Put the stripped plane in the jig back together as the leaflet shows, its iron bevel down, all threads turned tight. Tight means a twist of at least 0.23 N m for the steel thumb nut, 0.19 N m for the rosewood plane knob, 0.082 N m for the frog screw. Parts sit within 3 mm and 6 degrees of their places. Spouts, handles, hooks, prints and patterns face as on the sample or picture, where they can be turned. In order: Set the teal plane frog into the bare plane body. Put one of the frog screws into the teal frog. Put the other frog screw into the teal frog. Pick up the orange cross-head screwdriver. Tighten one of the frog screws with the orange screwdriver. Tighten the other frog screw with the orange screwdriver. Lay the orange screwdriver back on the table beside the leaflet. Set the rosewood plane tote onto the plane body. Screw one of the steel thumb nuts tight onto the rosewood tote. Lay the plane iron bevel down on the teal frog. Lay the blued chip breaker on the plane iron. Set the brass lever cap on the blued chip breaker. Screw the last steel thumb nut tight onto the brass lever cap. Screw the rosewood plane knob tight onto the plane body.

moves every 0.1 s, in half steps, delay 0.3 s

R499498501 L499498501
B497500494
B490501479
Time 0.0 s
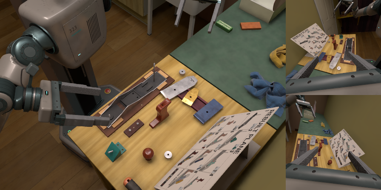C556 R469659346587546515531472409128e359688306 L548680450469551419409508540128e543701563

B482502461
B476503450
L492496503 B476503450
B481502460
B490501478
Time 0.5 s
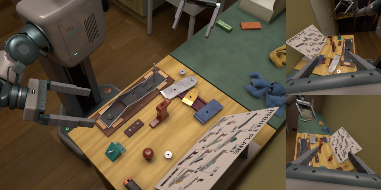C556 R460659346588546510525472407128e347688312 L545680444464551421411508545128e546701557

hold
hold
hold
hold
hold
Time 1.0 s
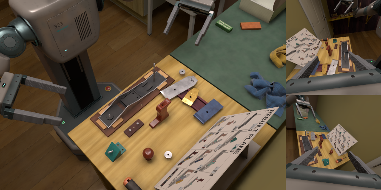C556 R440659347589546500514472405128e324688327 L535680435456551426417508555128e550701547

R495498503
hold
hold
hold
hold
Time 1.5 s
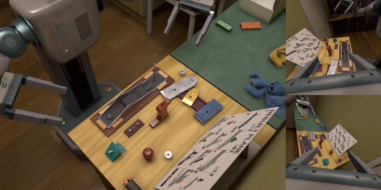C556 R439659347589546500514472405128e324688327 L535680435456551426417508555128e550701547

R501508501500498503500 L500500503503498500500
R508522500499494507490 L503504505507496498500
R518546495499488513500 L509512508512492495500
R529570491500484518489 L512518511518488495500
R538592488501478525500 L516524515525484493500
R542604486500476530490 L518526519529482491500
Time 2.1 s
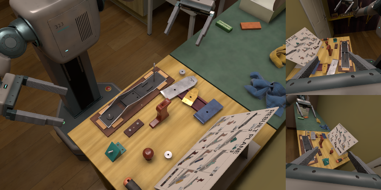C556 R440660347588547501516472405118e324688326 L535680435457552426416507554128e550700547

R545612486500474533500 L521530521533480490500
R545614486499472534490 L521530521533478490500
R546614485499472534500 L521530521533478490500
R544614483499472534489 L521528521532478491500
R544614483499474534500 L520524520529480491500
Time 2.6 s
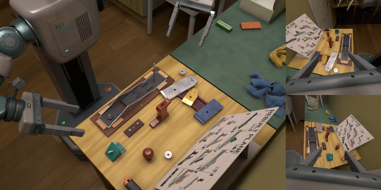C556 R449680344576563515536478410097e335694323 L539686438468568433411503545128e552691550

R542610483498474533493 L517520517525484493500
R537600485498476530500 L512514513518488495500
R532586488499478526497 L506510511511492497500
R524564492498484520500 L502504507505496497500
R514542494499490513500
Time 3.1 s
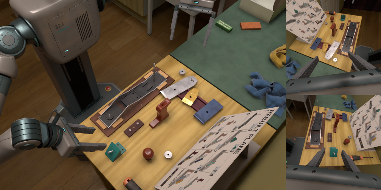C556 R459706340552580530560491420069e355702320 L544692442483584448405500531128e556684547

R507520495
hold
hold
hold
hold
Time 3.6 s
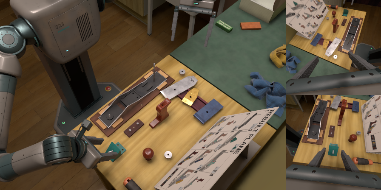C556 R465720338536586535570500428066e367705319 L545693443487587452404500527128e556684545

hold
R496498502
R496496502 L496496502
hold
hold
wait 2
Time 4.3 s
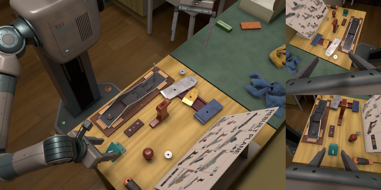C556 R465721338536586535569500428066e367705319 L545693443487587452404500527128e556684545

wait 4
R500506503
R503516505
R508528509499500501500
R513536512
R514538515
R514538515
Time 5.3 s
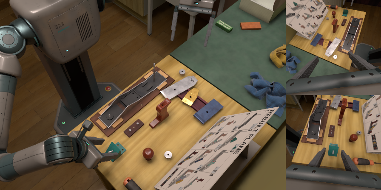C556 R465722338536586535569500428066e367706319 L545693443487587452404500527128e556684545

R509532514
R509524511
R505512507
hold
R499500501
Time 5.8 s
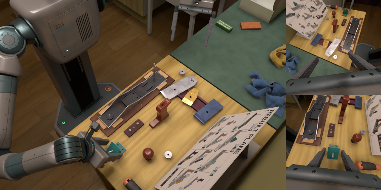C556 R468730341535587535569500428066e369710321 L545693443487587452404500527128e556684545

R497500500500498500460
R497500500500498500460
R497498500500500500460
R499498501500500500490
R499498501500500500490
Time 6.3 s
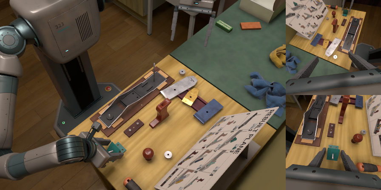C556 R469732342535587534570500428064e369711322 L545693443487586452404500527128e556684545

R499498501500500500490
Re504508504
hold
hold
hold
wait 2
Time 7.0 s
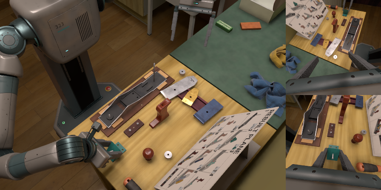C556 R469732342535587535570500428049e369712322 L545693443487586452404500527128e556683545

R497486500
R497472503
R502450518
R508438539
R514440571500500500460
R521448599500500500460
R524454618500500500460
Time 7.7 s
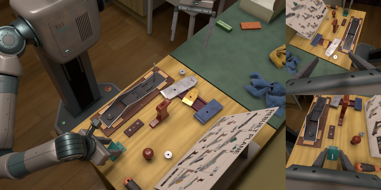C556 R469727343535587535570500428050e371710321 L545693443487587452404500527128e556683545

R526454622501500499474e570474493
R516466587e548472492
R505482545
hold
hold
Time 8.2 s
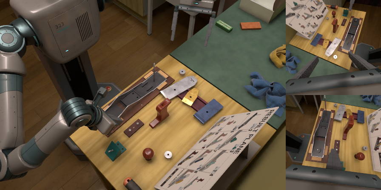C556 R475715366536587534569500428000e384707320 L545693443487587452404500527128e556683545

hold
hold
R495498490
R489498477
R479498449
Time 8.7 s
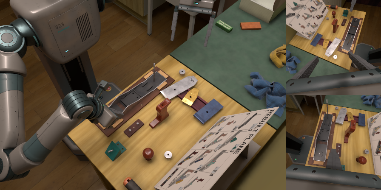C556 R475714369536587535569500428000e386704319 L545693443487586452404500527128e557684545

R471498424
R463496400
R459500389500498500540
R463514395500498500540
R469530411500498500540
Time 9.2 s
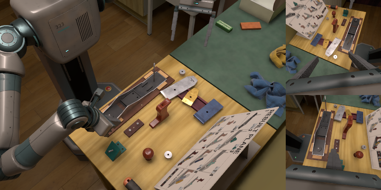C556 R472714359536587535570500428000e381703318 L545693444487586452404500527128e557684545

R478536440499500499529
R485532465
R494518486
hold
hold
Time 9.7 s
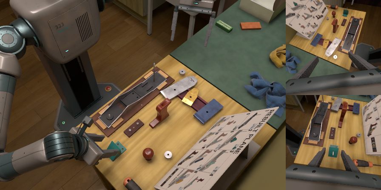C556 R465718340536586536570501429066e367702318 L545693443487586452404500527128e557684545

hold
R500506503
R503514505
R508526512499502501500
R511534515
R512538516
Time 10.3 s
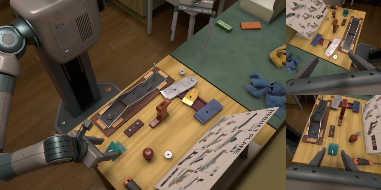C556 R465721338536586535570500429066e366703318 L545693443487587452404500527128e557684545

R514538515
R512530513
R509522511
R505512507
hold
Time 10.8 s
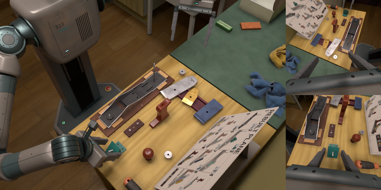C556 R467729341536587534570500428066e367707320 L545693443487587452404500527128e557684545

hold
R497498500500500500460
R497498500500500500460
R497498500500500500460
R497498500500500500490
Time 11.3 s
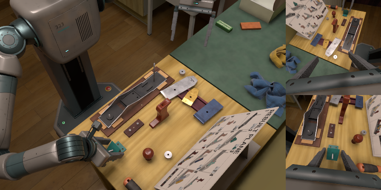C556 R469732342536587534570500428066e368709321 L545693443487586452404500527128e557684545

R497498500500500500490
R497498500500500500490
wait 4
R499486501
R499472504
R502452518
R506438538
R514434571
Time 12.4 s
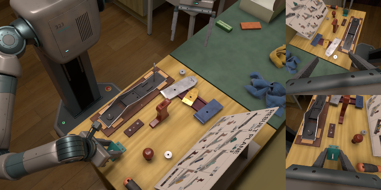C556 R469732342535587534569500428049e368708321 L545693443487587452404500527128e557684545

R521440599
R525448616
R527450620
R526452622
R526452622
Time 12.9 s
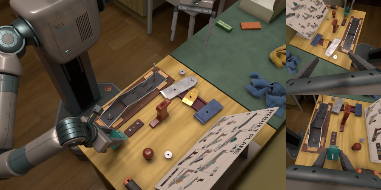C556 R471720353535587534569500428049e375705319 L545693443487587452404500527128e557684545

R526450622
R524452620e606472514
R522470613e593464513
R519494602e576478517
R513524570
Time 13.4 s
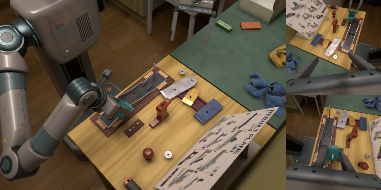C556 R478710380535587534569500428049e397702320 L545693443487587452404500527128e557684545

R507548541
R502564515
R499566504
R497554500
R499540501
